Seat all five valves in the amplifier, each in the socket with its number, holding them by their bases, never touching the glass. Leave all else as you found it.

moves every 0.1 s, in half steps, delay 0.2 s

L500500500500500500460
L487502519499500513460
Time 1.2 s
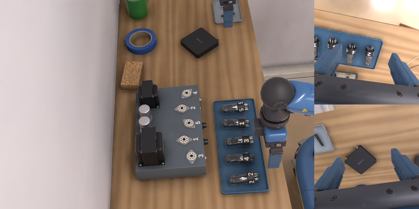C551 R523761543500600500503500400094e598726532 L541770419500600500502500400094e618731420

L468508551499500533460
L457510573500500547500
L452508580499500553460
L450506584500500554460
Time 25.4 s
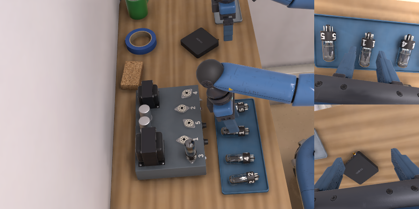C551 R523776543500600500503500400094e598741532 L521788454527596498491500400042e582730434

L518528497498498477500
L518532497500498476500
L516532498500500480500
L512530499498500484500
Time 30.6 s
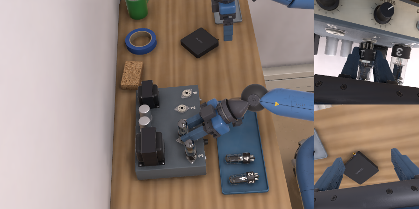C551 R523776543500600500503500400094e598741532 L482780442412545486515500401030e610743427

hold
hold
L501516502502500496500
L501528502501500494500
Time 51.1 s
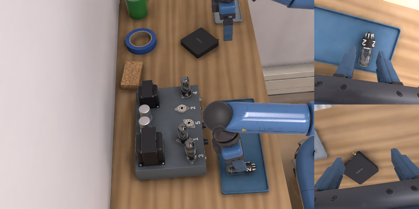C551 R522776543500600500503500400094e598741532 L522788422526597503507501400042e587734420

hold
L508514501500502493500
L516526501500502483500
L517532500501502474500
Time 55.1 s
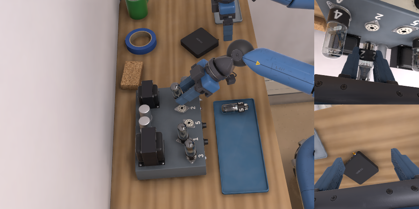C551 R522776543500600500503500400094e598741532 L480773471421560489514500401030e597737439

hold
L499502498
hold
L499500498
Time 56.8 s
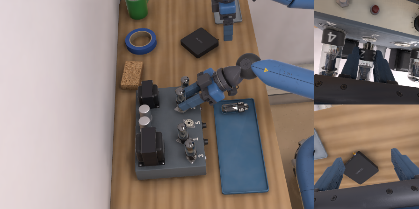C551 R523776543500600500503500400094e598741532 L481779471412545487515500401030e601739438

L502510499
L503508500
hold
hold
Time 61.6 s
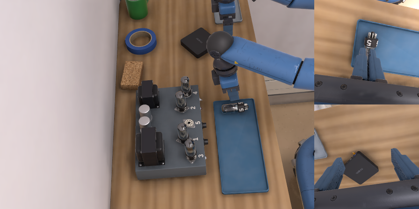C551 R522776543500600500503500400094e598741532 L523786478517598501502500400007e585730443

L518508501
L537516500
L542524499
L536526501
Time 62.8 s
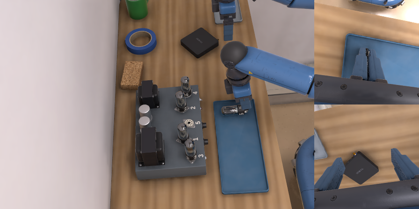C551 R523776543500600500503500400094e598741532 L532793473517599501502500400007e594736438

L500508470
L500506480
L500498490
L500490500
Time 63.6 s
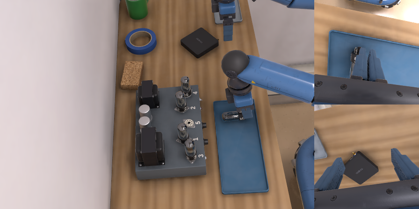C551 R522776543500600500503500400094e598741532 L532792466517599501502500400007e596737435

L500506483
L501504464
L501504457
L501504460
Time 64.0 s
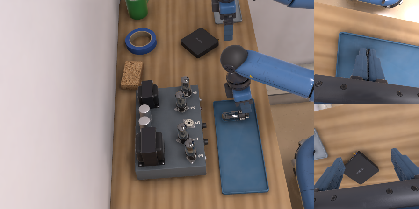C551 R523776543500600500503500400094e598741532 L532792470517599500502500400007e595736437

L499504468
L500504480
L499498488
L498492497499500498535
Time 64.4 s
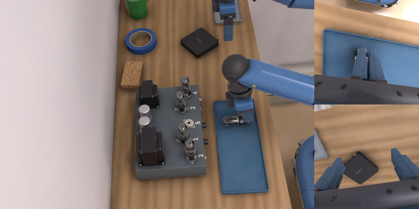C551 R523776543500600500503500400094e598741532 L532793462517599501502501400007e597738433

L484482505501500494500
L468476511500500490500
L459482515501500487500
L457490516499500486500
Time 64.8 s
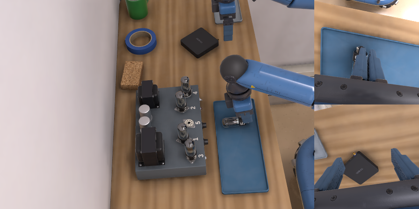C551 R523776543500600500503500400094e598741532 L530791461519598501502501400007e595737433

L473496510
L490498503
hold
hold
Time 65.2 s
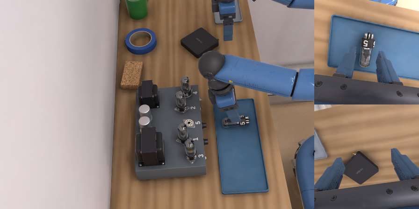C551 R522776543500600500503500400094e598741532 L522788464528596500502500400042e582729437

hold
hold
L510514500501498487500
L519528499501496477500
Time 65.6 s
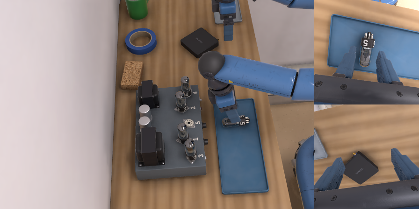C551 R523776543500600500503500400094e598741532 L523788464527596501502500400042e582729437

L518532497501496477500
L516532498502498479500
L513530501501500482500
L511522502501500487460
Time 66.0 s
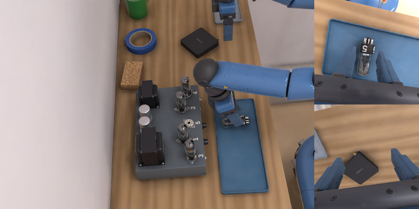C551 R523776543500600500503500400094e598741532 L525793463539592502504500400042e577725438

L506512501501500494460
L502504499500500500460
hold
L502498499500500500469
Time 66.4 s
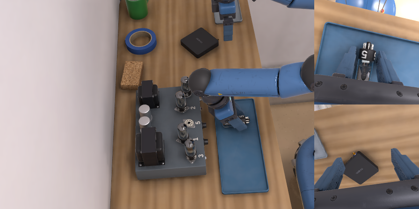C551 R522776543500600500503500400094e598741532 L528798464549587503504501400042e571719439

hold
L498498501501500502500
L498486501501502509500
L500472500501504519500
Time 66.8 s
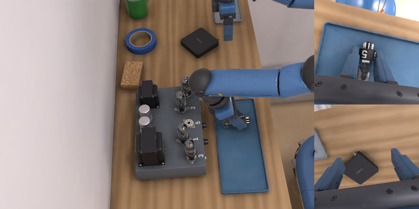C551 R523776543500600500503500400094e598741532 L528798463548587503504501400030e571719439

L499462498503506528500
L497454500507508534500
L496452501508510539500
L493452500506510542500
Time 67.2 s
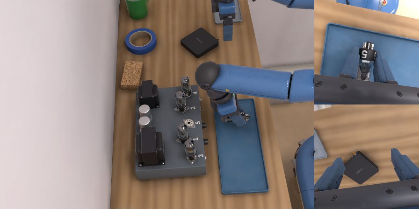C551 R522776543500600500503500400094e598741532 L527793463536593503502503400030e581728437

L493464500504508532500
L497482500
hold
hold
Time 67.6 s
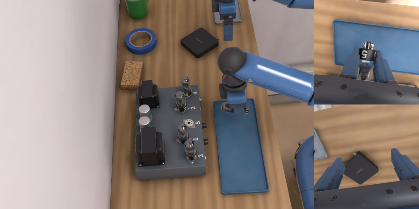C551 R523776543500600500503500400094e598741532 L526784463509599506493507400030e595737433

L498498501502502503500
L493488497504504519500
L485478493506508535500
L472474488507510544500
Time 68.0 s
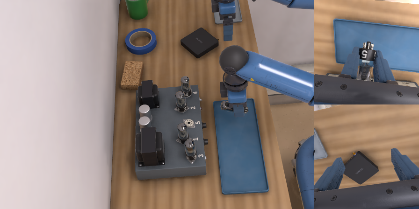C551 R522776543500600500503500400094e598741532 L525783463508599506492507401030e595737433

L459474481509510546500
L445476476507512547500
L436480473507512547500
L428484476508510549500
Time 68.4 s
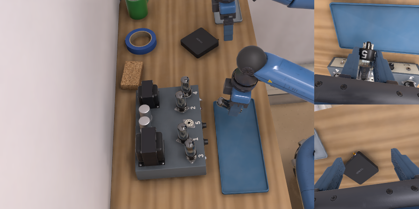C551 R523776543500600500503500400094e598741532 L519778461479597512483509402030e605742429

L424484481508510549500
L421486490507510547500
L420492499509510546500
L420498509508510541500
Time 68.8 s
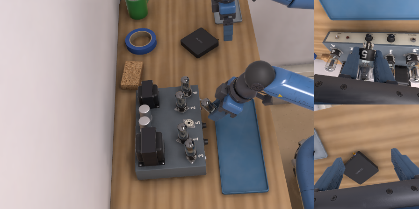C551 R523776543500600500503500400094e598741532 L504774456448583520472506404030e610744425

L427500516506508535500
L457500512502504520500
hold
hold
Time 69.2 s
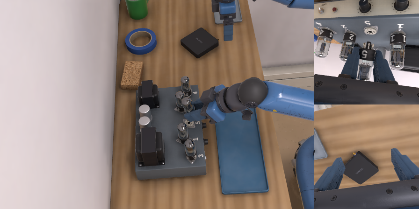C551 R523776543500600500503500400094e598741532 L487773457427562529464501407030e608743425

hold
L500500500
L500502500501500502500
L501506502505500511500
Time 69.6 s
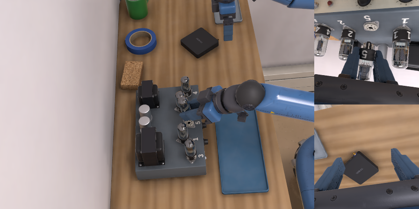C551 R523776543500600500503500400094e598741532 L486773458426560529464500407030e607743425

L504512499510500520500
L506516498509500523500
L506516498507500520500
L504514499
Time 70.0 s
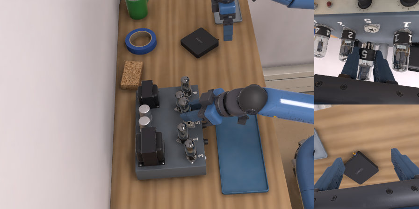C551 R522776543500600500503500400094e598741532 L486775458421553531464501407030e611744424

L502512499
L500510500
L500508500
L500508500
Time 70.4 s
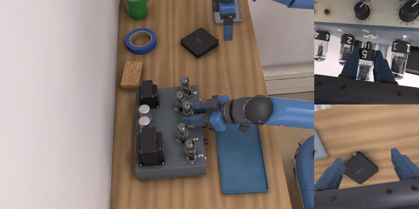C551 R523776543500600500503500400094e598741532 L487778457417545533464500407030e614744423

L500508500
L500510500
L500510500
L502508499
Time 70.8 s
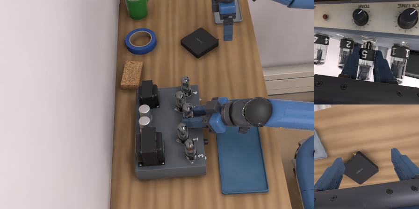C551 R523776543500600500503500400094e598741532 L486780457417545533464500407030e613744423

L502506499500500500500
hold
hold
L500516500498500497500
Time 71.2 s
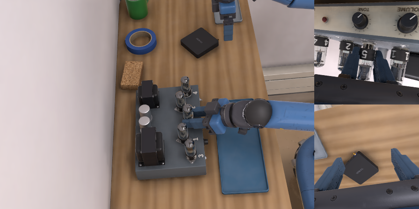C551 R523776543500600500503500400094e598741532 L486781457417545533464500407030e613744423

L500526500498500494500
L500534500498500494500
L500540500497500492500
L500544500
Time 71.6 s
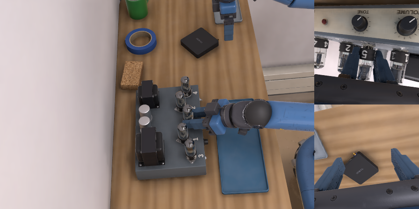C551 R523775543500600500503500400094e598741532 L486782457417545533464500407030e613744423

L500544500497500490500
L500524500500500493500
L502508499499500496500
L502498499500500497500
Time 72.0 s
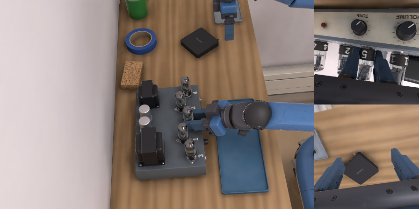C551 R523775543500600500503500400094e598741532 L486783457417545532464500407030e612744424

L500490500502500499500
L500488500
hold
hold
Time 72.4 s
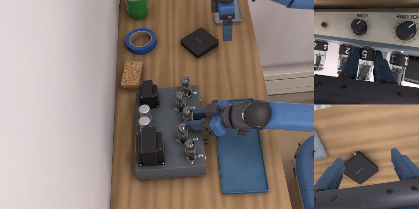C551 R522776543500600500503500400094e598741532 L486783457417546532464500407030e613744423

hold
L500492500
L500496500501500502510
hold
L500498500
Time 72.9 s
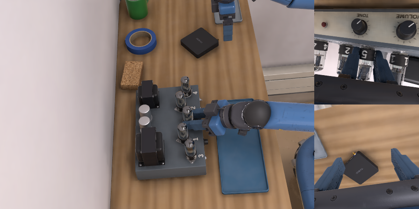C551 R522776543500600500503500400094e598741532 L486783457418546532464501407030e613744423

hold
hold
hold
hold
hold
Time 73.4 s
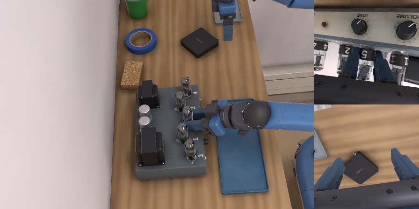C551 R523776543500600500503500400094e598741532 L486783457418546533464501407030e612744423

L508502497499500498500
L526488491499500496500
L547474483497500490500
L561464478493498480500
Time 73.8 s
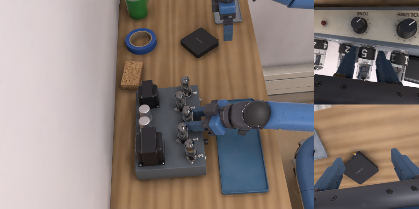C551 R523776543500600500503500400094e598741532 L486783457417546532464501407040e613744423

L568456475490496473500
L574452476489488471500
L576450479489480471500
L573450484491478474500
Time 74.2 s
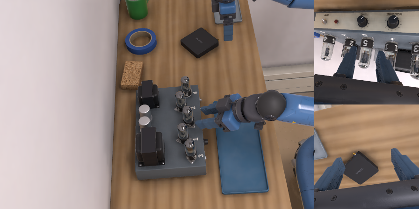C551 R523776543500600500503500400094e598741532 L499775453424558529465501406040e622746422

L562454487495478479500
L537474490498484487500
L512492496
L502500499
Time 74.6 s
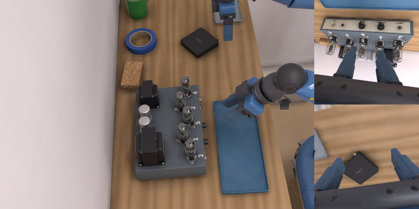C551 R523776543500600500503500400094e598741532 L514764449433572514480501402040e627746421

hold
hold
hold
hold
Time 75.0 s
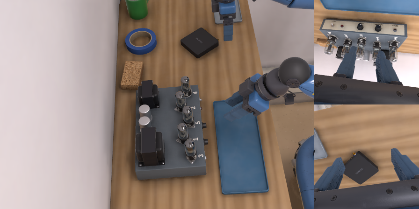C551 R523776543500600500503500400094e598741532 L516763448434574512483501401040e627746421

hold
hold
hold
hold
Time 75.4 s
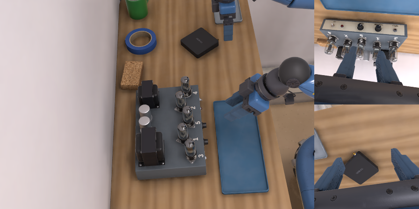C551 R523776543500600500503500400094e598741532 L516763448434574512483501401040e627746421

hold
hold
hold
hold
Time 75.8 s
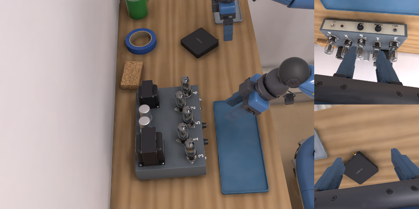C551 R523776543500600500503500400094e598741532 L516763448434574512483501401040e627746421

done
